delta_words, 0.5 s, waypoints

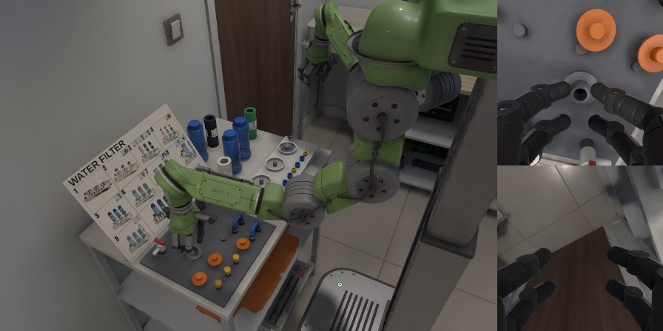R 205 703 1281, -11 98 18, -86 0 -51, 52, tips 18 -34 147, 18 34 147, -18 34 147, -18 -34 147. L -208 853 648, 0 100 1, -25 0 -97, 18, tips 18 17 146, 18 -17 147, -18 -17 147, -18 16 146. Base. Camera 912, -4 66 75, 100 5 0

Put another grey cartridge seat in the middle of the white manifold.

R open 1t500500500i500500500m500500500r500500500 L right 2 down 29 tipaway 0 open 8t500504500i500496500m500496500r500504500 B500500500
